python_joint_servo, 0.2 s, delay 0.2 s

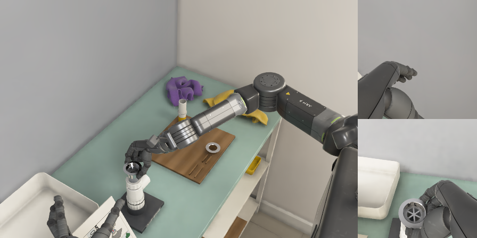R joints 87 31 -96 90 47 -54 104, 611 -58 204, 17 45 -87, 94 -33 2, 24, tips 15 20 124, 15 72 125, 7 46 62, -10 43 56, -22 42 51. L joints 30 38 16 120 69 -54 88, 484 280 521, 42 -89 17, -90 -43 -1, 96, tips 15 12 123, 21 -106 124, 4 -106 125, -13 -107 122, -28 -104 102. Torso joints 364. Base. Camera 139 614 1142, 32 -68 -66, -90 -44 2
right.servo_j([1.527, 0.536, -1.683, 1.565, 0.822, -0.934, 1.822])
right.gripper.move(0.024)
right.move_thumb(0.015, 0.020, 0.124)
right.move_index(0.015, 0.072, 0.125)
right.move_middle(0.007, 0.046, 0.062)
right.move_ring(-0.010, 0.043, 0.056)
right.move_little(-0.022, 0.042, 0.051)
left.servo_j([0.518, 0.661, 0.278, 2.092, 1.203, -0.942, 1.530])
left.gripper.move(0.096)
left.move_thumb(0.015, 0.012, 0.123)
left.move_index(0.021, -0.106, 0.124)
left.move_middle(0.004, -0.106, 0.125)
left.move_ring(-0.013, -0.107, 0.122)
left.move_little(-0.028, -0.104, 0.102)
torso.move(0.364)
base.move(0.000, 0.000, 0.000)

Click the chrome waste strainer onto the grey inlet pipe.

right.servo_j([1.527, 0.537, -1.683, 1.564, 0.825, -0.935, 1.819])
right.gripper.move(0.034)
right.move_thumb(0.015, 0.013, 0.124)
right.move_index(0.015, 0.079, 0.125)
right.move_middle(0.007, 0.045, 0.068)
right.move_ring(-0.010, 0.041, 0.060)
right.move_little(-0.022, 0.041, 0.054)
